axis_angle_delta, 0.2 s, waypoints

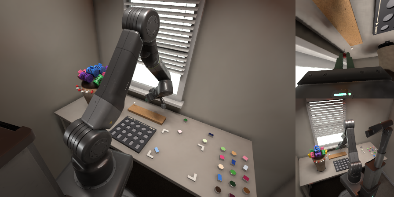R 578 -83 128, 43 53 -73, -80 60 -4, 10. Base. Camera -204 -259 672, 81 18 -56, 26 -96 6

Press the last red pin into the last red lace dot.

position: -1.0 1.7 5.0; rotation: -0.83 0.08 0.56 7.3; gripper: 0.0
base: 0.0 0.0 0.0
